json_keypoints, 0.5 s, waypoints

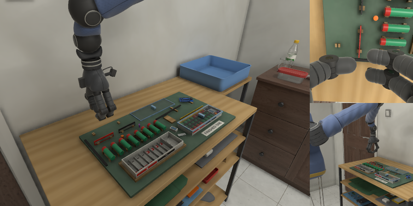R 835 41 139, -1 0 -100, -100 4 1, 13, tips 0 -19 158, 15 17 160, -15 17 160. Base. Camera 288 308 520, 61 -61 -50, -70 -71 1
{"arm": {"points": [836.4, 41.2, 258.8, 851.9, 40.7, 138.7, 819.1, 42.0, 138.9], "thumb": [0.0, -18.6, 158.4], "index": [15.2, 16.7, 159.7], "middle": [-15.2, 16.7, 159.7]}, "base": [0.0, 0.0, 0.000]}

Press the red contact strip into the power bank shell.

{"arm": {"points": [837.9, 42.0, 181.2, 853.5, 41.4, 61.1, 820.4, 42.7, 61.4], "thumb": [0.0, -18.4, 158.0], "index": [15.2, 16.6, 159.7], "middle": [-15.2, 16.6, 159.7]}, "base": [-0.1, 0.1, 0.000]}
